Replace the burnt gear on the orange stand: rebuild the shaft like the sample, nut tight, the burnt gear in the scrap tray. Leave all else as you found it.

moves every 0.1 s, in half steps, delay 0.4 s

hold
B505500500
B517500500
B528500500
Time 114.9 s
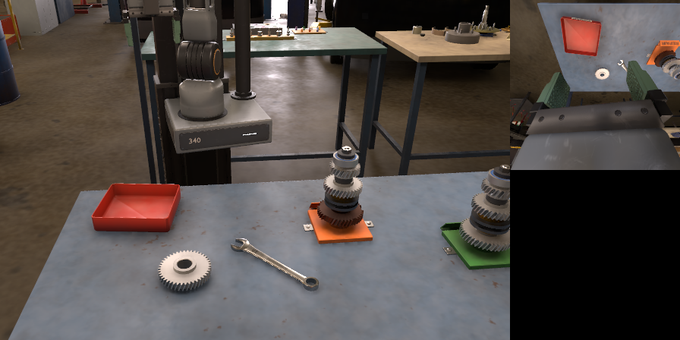C528 R442555511500600500596500529094e459506595

B529500500
B518500500
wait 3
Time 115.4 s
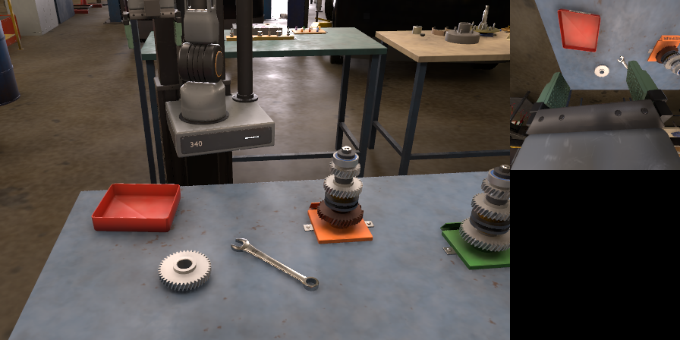C528 R444555503500600500596500529094e461506588

hold
hold
hold
hold
R502500498500502500460
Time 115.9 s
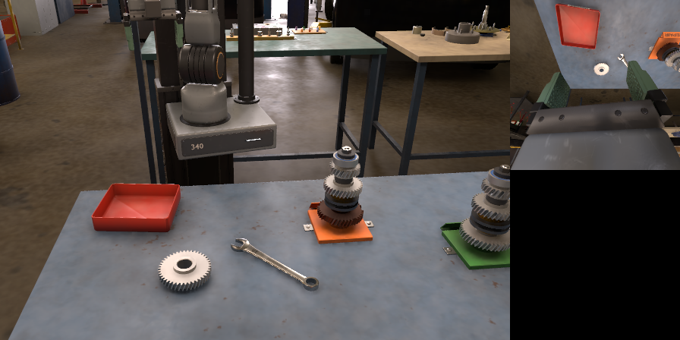C528 R445555500500600500596500529094e462506584

R510504497500506500460
R523510495500514500460
R539516491500524500500
R556520487500534500460
R573528483500546500460
R587534479500556500461
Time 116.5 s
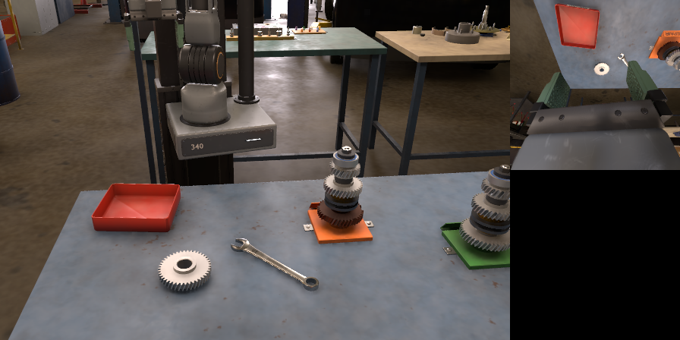C528 R447555500500600500597500525091e462506584

R596538476500560498500
R600538476500564498500
R602538477498564500500
R602538477498564500500
R602538477500564498500
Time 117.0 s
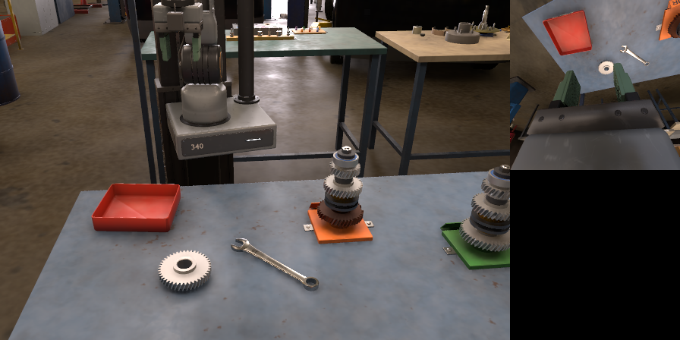C528 R465562496499600500599501485046e460506580

R600538474500564498500
R602538475498564498500
R602538475498564498500
R602538475500564500500
R602540475500564500500
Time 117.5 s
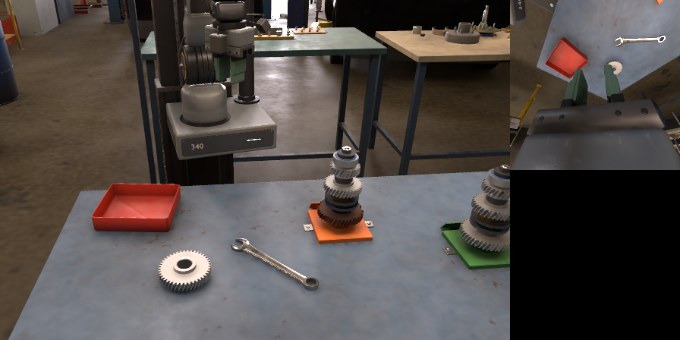C528 R492573490499600501574501433030e464506566

R602540475498564498500
R600538474498562498500
R598536474500562498500
R596536476500560500500
R581530480498550500500
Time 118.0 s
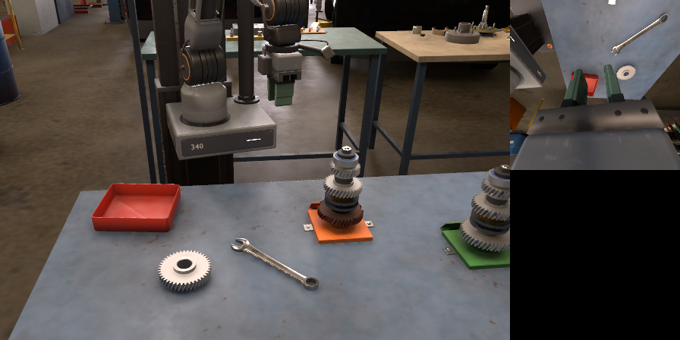C528 R520584484499600501523501403030e477512551

R565524484498540498500
R546516488498530498500
R532510490500520498500
R515506496500510500500
R504502499
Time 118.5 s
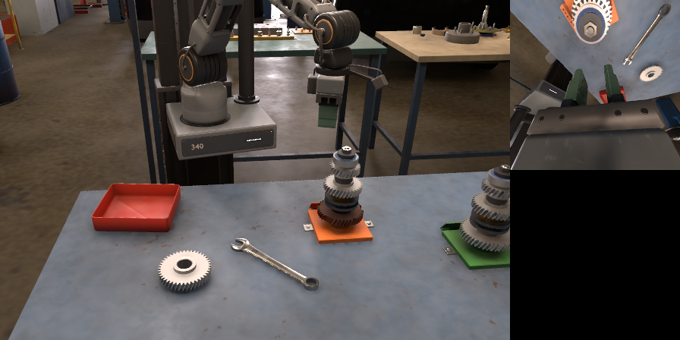C528 R544593478499600500472500404030e492522540

hold
hold
R502510498500500498500
R504520497
R508530497
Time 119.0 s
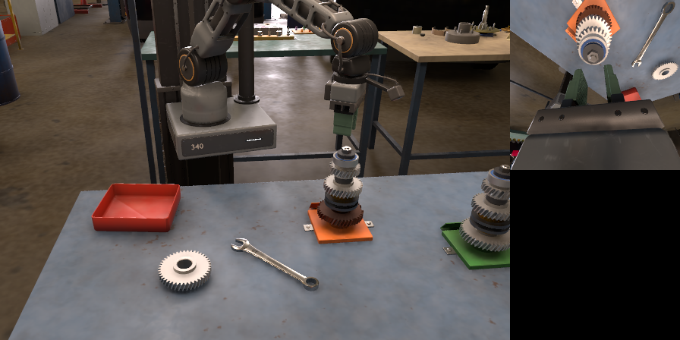C528 R550595477500600500460500409030e494525538

R510536497
R508536499
R504530499
R502522498
R500516500
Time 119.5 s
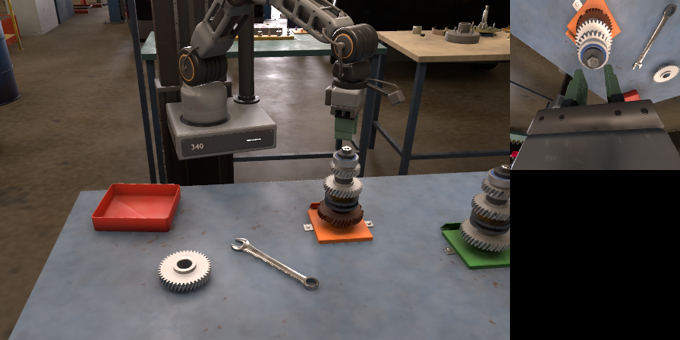C528 R551600476500600500460501409030e496527536

R500508500
hold
R500500500
hold
R500500500498500500478
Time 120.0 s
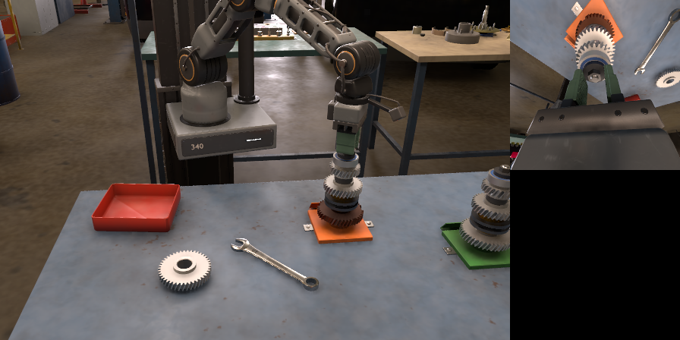C528 R552606476500600500460501409030e497529535

hold
hold
hold
hold
hold
hold
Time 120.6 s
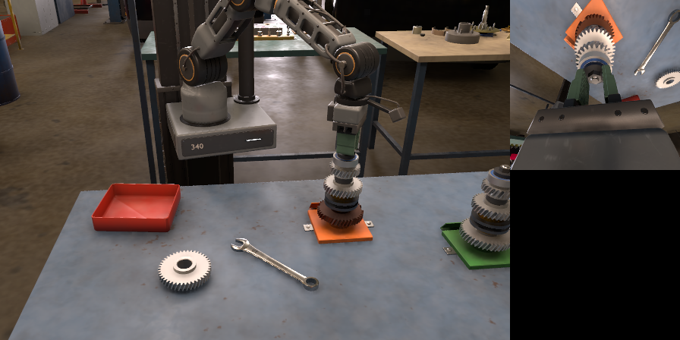C528 R552607476501600500460500408018e497528535

hold
R500500498500478500500
R500500498500450500500
R500500498500422500500
R500500498500404500500
R500500498500394500500
R500500498500394500500
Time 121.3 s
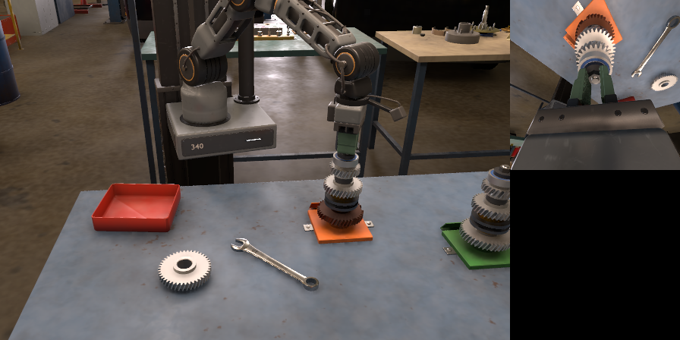C528 R552607476501600500476500403018e497528535

R500500496500392500500
R500498496500390500500
R500498496498392500500
R500498496498390500500
R503498494498392500500
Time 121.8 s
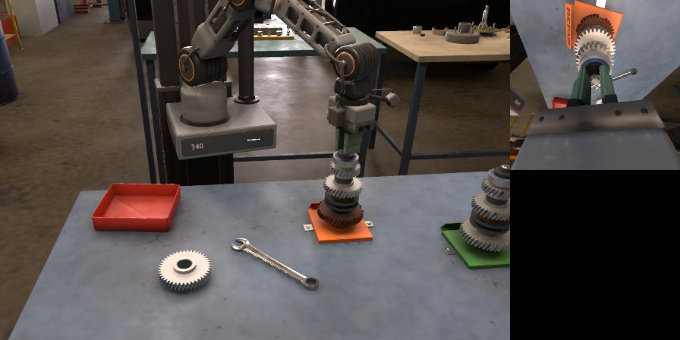C528 R552606477501600500565500424018e497528535

R503498494498392500500
R503498494498392500500
R503498494498390500500
R503498494498390498500
R505498495498392498500
